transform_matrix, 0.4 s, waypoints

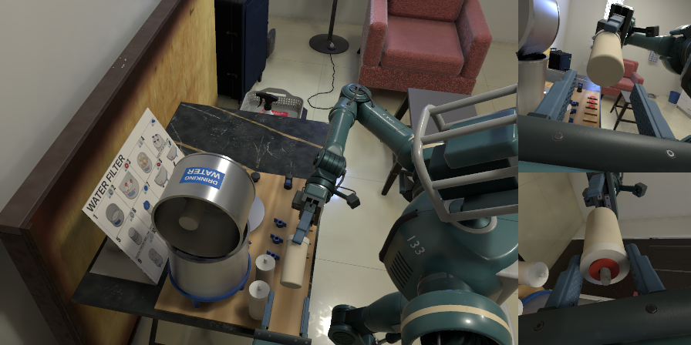R 351 36 1028, 20 92 -32, -1 33 94, 49. L 349 155 984, 2 -98 21, -100 -2 0, 62. Base. Camera 333 682 1836, 12 -72 -69, -98 -20 3
right matrix: -0.979 -0.011 0.202 0.351 0.187 0.333 0.924 0.036 -0.077 0.943 -0.324 1.028; gripper: 0.049
left matrix: -0.004 -1.000 0.016 0.349 0.208 -0.017 -0.978 0.155 0.978 0.000 0.209 0.984; gripper: 0.062
base: 0.000 0.000 0.000

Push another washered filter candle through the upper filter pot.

right matrix: -0.979 -0.011 0.202 0.351 0.187 0.331 0.925 0.035 -0.077 0.944 -0.322 1.028; gripper: 0.039
left matrix: 0.000 -1.000 0.007 0.350 0.201 -0.007 -0.980 0.101 0.980 0.001 0.201 1.005
